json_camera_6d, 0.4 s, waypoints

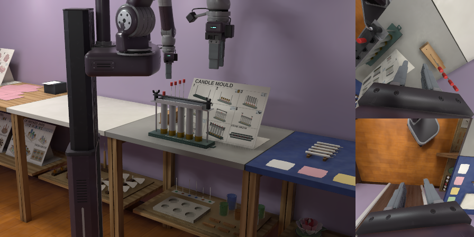R 115 -163 1292, -2 96 27, 34 -25 91, 47. L -48 -220 2237, 0 97 25, -7 -25 97, 36. Base. Camera 649, 1 -97 -26
{"right": {"position": [0.115, -0.163, 1.292], "rotation": [-0.942, -0.104, 0.320, 0.336, -0.245, 0.909], "gripper": 0.047}, "left": {"position": [-0.048, -0.220, 2.237], "rotation": [-0.997, 0.015, -0.073, -0.074, -0.249, 0.966], "gripper": 0.036}, "base": [0.000, 0.000, 0.000]}

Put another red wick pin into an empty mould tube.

{"right": {"position": [0.115, -0.164, 1.293], "rotation": [-0.942, -0.104, 0.320, 0.336, -0.245, 0.910], "gripper": 0.047}, "left": {"position": [-0.037, -0.230, 2.333], "rotation": [-0.912, 0.093, -0.400, -0.411, -0.236, 0.881], "gripper": 0.036}, "base": [0.000, 0.000, 0.000]}
